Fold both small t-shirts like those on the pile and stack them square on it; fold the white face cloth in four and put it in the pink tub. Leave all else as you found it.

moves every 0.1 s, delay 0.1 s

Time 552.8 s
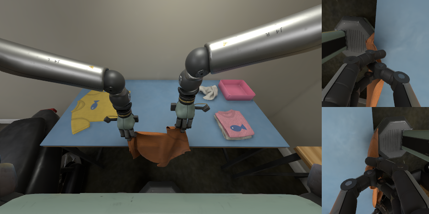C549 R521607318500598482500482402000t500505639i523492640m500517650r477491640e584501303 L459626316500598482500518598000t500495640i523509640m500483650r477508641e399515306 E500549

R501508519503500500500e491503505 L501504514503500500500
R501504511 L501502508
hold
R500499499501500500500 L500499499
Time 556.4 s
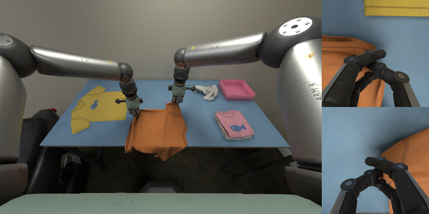C549 R521622374500600508500508400000t500505639i523492640m500517650r477491640e569520317 L459633360500600508501492600000t500494640i523509640m500483650r477508641e408524313 E500549

R501503522504500500500 L500500521504499500500
R500502523505500500500 L499500521504500500500t500485489
R500502522505500500500 L500500520504500500500i500501499
R501502521504500500500e489515505 L501500520504500500500r500502499
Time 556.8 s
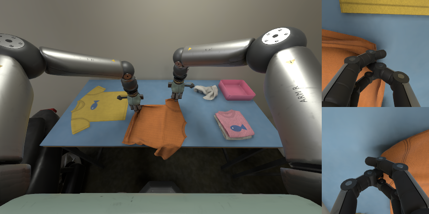C549 R521623385500599514500514401000t500505639i523492640m500517650r477491640e565524318 L459634370500599514501486599000t500494640i523510640m500483650r477508641e410526315 E500549

R501501521504500500500e488518506 L501500520504500500500
R501502521504501500500e487514504 L500500519504500500500
R501502520505500500500e485511504 L500500518504500500500
R501501518505500500500e488514504 L500500518504500500500t500484489r500502499
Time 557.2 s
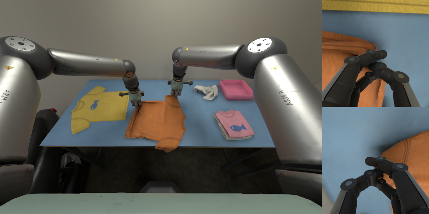C549 R521624395500598519499519402000t500505639i523492640m500517650r477491640e560529320 L459634379500598519500481598000t500494640i523511640m500483650r477509641e413527316 E500549

R501501517505500500500e489516504 L500499517505500500500
R501501516504500500500t500513491e488515503 L500499515505500500500m500530488e503512504
R501501515504500500500 L500500515504500500500
R501501513504500500500 L500500513504500500500r500502499
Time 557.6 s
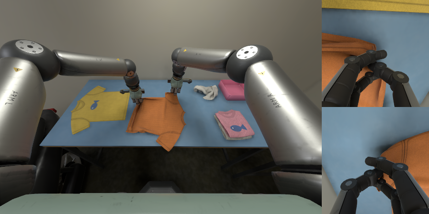C549 R521625403500597525500525403000t500506639i523492640m500517650r477491640e557534321 L459635387500597526500474597000t500494640i523511640m500482650r477509641e415530317 E500549

R501501511504500500500 L500499511504500500500
R501500510505500500500 L500499509504500500500
R501500508505500500500 L500499508504500500500i500501500
R500500505504500500500 L500500506504500500500
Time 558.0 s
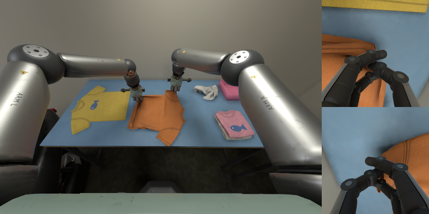C549 R522626410500595531500531405000t500506639i523492640m500518650r477491640e555536321 L459635393500595531500469595000t500494640i523511640m500482651r477509641e416532318 E500549

R500500502 L500500503
L500499500
R501499499
hold
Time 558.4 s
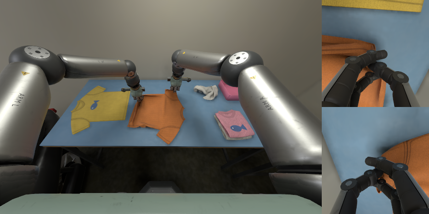C549 R522627412500594534500534406000t500506639i523492640m500518650r477491640e555537322 L459635395501594534500466594000t500494640i523512640m500482651r477509640e416533318 E500549

hold
Lt500483488
R501499497 L500498499
hold
Lr500502499
Lm500531487
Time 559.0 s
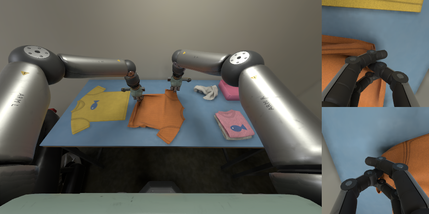C549 R522627411500594534500534406000t500506639i523492640m500518650r477491640e555537322 L459635395501594534500466594000t500494641i523512640m500482651r477509641e416532318 E500549

hold
hold
B503500500
B512500500
B524500499
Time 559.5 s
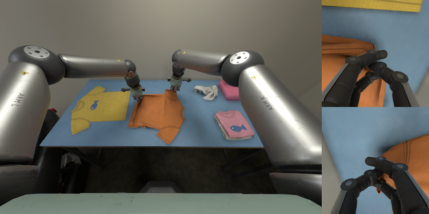C549 R522626412500594535500535406000t500506639i523492640m500518650r477491640e555537322 L459635396501594534500466594000t500494641i523512640m500482651r477509641e416533318 E500549

B533500499
B536500499
B531500500
B522500500
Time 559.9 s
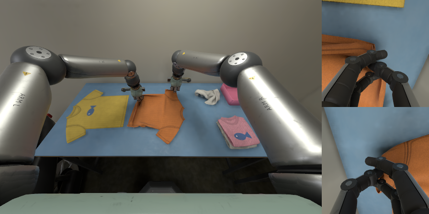C549 R522628411500594534500534406000t500506639i523492640m500518650r477491640e554537319 L459636395501594534501466594000t500494641i523512640m500482651r477510641e416533315 E500549

B509500500
hold
hold
hold
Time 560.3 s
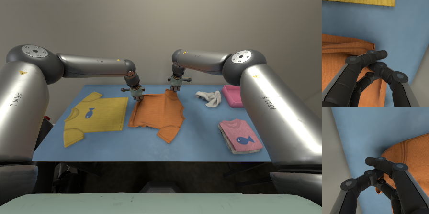C549 R522626411500594535500535406000t500506639i523492640m500518650r477491640e556536322 L459634395501594534500466594000t500494641i523512640m500482651r477510640e416532318 E500549

hold
hold
hold
hold
